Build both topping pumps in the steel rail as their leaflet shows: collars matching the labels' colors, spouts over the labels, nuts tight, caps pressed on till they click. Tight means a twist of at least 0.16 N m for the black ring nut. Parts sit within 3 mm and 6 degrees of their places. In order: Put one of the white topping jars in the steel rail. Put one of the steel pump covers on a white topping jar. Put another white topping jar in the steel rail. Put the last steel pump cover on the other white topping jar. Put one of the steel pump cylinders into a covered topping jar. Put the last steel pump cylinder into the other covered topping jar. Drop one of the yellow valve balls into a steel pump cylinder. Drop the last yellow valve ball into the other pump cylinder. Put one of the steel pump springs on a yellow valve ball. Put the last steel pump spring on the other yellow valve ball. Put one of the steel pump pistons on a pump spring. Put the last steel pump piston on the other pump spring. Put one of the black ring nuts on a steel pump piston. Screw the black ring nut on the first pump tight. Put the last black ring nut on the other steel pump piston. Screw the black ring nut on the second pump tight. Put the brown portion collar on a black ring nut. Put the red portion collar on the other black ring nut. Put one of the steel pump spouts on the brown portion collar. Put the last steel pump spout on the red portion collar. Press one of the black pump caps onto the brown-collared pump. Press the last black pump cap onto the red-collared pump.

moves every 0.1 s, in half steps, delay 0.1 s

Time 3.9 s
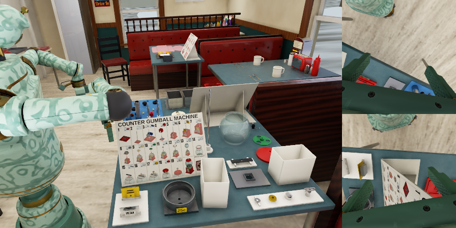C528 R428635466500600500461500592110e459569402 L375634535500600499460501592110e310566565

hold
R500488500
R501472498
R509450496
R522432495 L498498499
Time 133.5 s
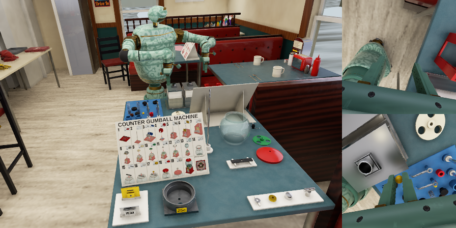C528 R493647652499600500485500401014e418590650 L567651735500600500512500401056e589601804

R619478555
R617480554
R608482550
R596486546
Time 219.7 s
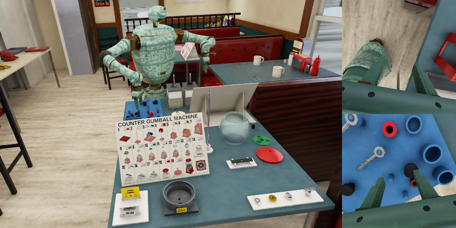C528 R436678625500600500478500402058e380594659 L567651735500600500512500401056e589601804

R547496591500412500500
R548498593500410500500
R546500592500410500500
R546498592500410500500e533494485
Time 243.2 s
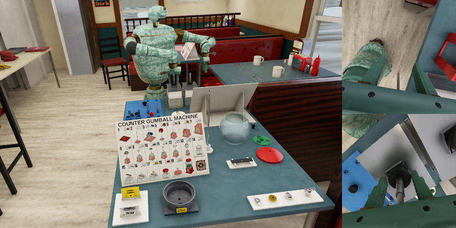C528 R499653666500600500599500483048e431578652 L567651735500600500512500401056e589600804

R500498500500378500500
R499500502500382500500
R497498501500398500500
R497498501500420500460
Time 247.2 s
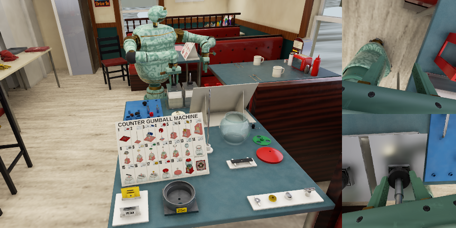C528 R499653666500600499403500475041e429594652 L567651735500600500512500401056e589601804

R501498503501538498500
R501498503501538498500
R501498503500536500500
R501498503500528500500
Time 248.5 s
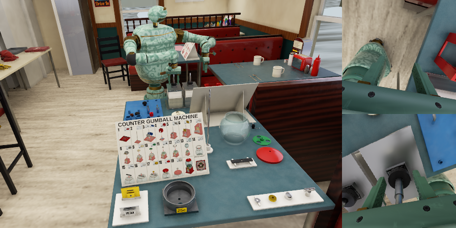C528 R499653666500600500400500507054e429597652 L567651735500600500512500401056e589601804

R499462502
R499442502
R499432502
R497436501
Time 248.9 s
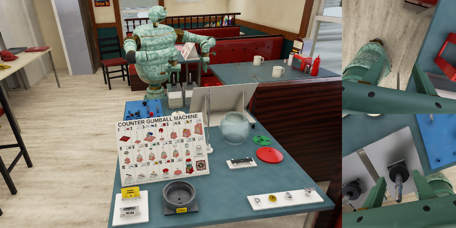C528 R499646666500600499400500507054e429593652 L567651735500600500512500401056e589601804

R497444501
R497450498
R495450497500500500490
R480456490500498500500
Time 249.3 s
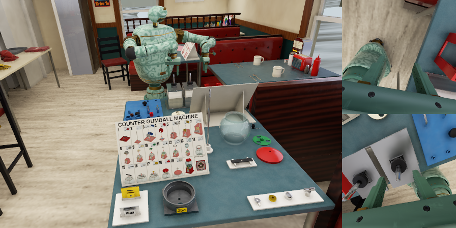C528 R499635666500600500400500507054e429585651 L567651735500600500512500401056e589601804

R465466481500494500500
R441490466500482500500
R421518453500468500500
R407538445500462500500
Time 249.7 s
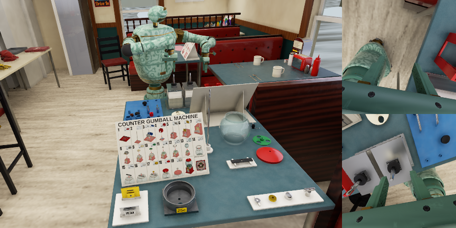C528 R494627663500600499400500504044e421581650 L567651735500600500512500401056e589601804

R400546438499460502500
R396548436499462502500
R398548437500464500500
R395548437500464500500
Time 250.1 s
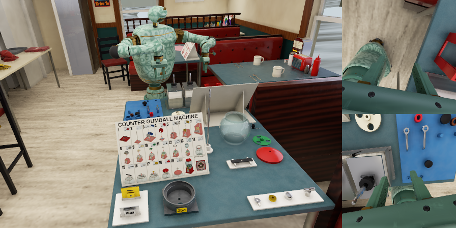C528 R472636649500600499404500473044e400584652 L567651735500600500512500401056e589601804

R395546437500464500500
R398546437499464502500
R398548437497464501500
R400550438497460501500
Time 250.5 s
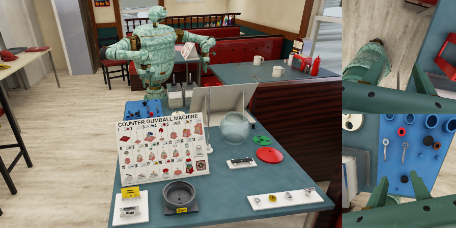C528 R450646636500600500414500449044e381586658 L567651735500600500512500401056e589601804

R400556438500454500500
R410568444500460500500
R423584450498472499500
R442598464497484501500
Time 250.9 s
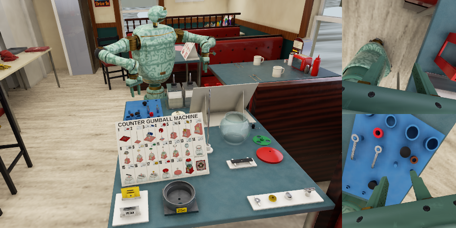C528 R432656625500600500430500428044e372588663 L567651735500600500512500401056e589601804

R463600477
R482586487
R494562494
R500536500
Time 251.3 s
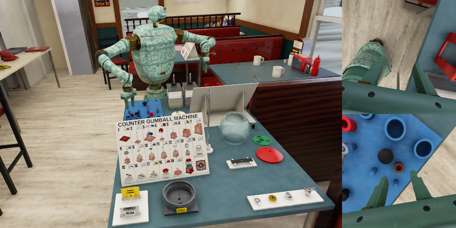C528 R420676618500600500438500421044e373594663 L567651735500600500512500401056e589601804

hold
hold
hold
hold
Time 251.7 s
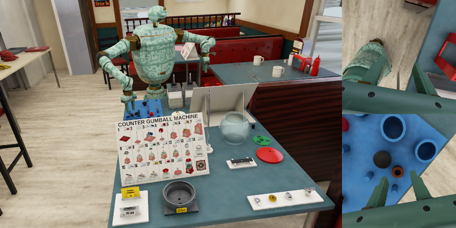C528 R420683618500600500438499422044e374595663 L567651735500600500512500401056e589601804

R501514503
R502528504
R502532504
R502526501
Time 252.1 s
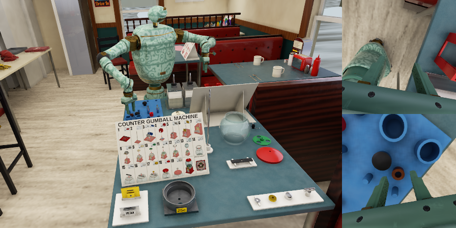C528 R420687618500600500438499422044e375597663 L567651735500600500512500401056e589601804

R499524502
R499520502
R502512501
hold
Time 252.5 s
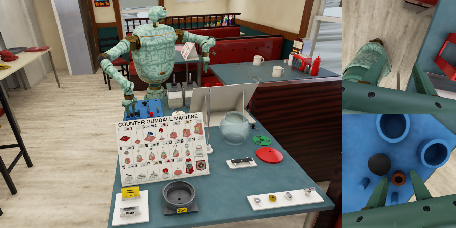C528 R420691618500600500438499422044e376599662 L567651735500600500512500401056e589601804

hold
R499498502501500498460
R499498502501500498460
R497500501500500500473
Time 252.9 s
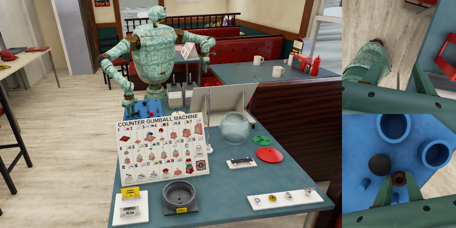C528 R420692618500600500438500422027e376599662 L567651735500600500512500401056e589601804

R500500500
hold
hold
hold
R500486500
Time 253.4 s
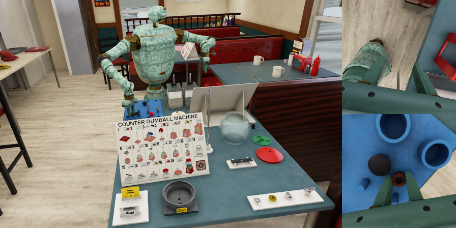C528 R420692618500600500438500422026e376599662 L567651735500600500512500401056e589601804

R500470500
R503452502
R510436504e486468503
R527418505
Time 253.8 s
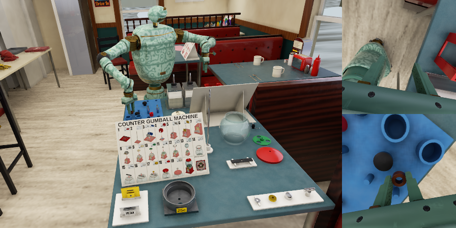C528 R421685618500600499438500422026e375597663 L567651735500600500512500401056e589601804

R551406508
R576414514
R597426518
R609442521
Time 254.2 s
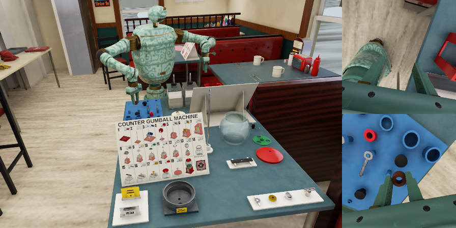C528 R433667620500600499438500422026e375591661 L567651735500600500512500401056e589601804

R615450524
R615454527
R615452531
R612454536
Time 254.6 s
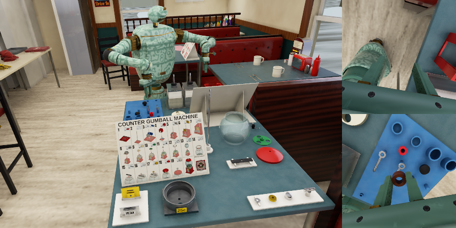C528 R457657625500600500438500422026e390589654 L567651735500600500512500401056e589601804

R611452541500500500500
R608454546
R606454549
R601454553
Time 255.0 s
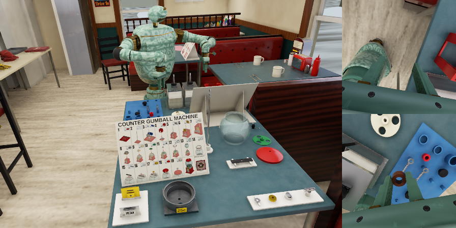C528 R477648632500600500438500422026e408587650 L567651735500600500512500401056e589601804

R602452559
R599452564
R597454567
R593454570
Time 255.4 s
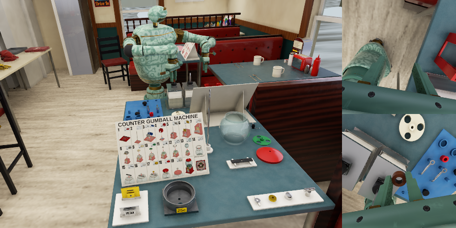C528 R501638646500600500438500422026e427582651 L567651735500600500512500401056e589601804

R593454574
R587456576
R579460573
R566472560
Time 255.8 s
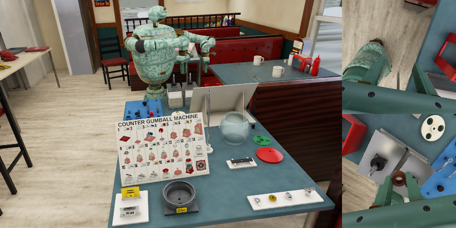C528 R521628661500600500438500422026e446577657 L567651735500600500512500401056e589601804

R551490546500500500500
R532512527
R515524514
R504520505
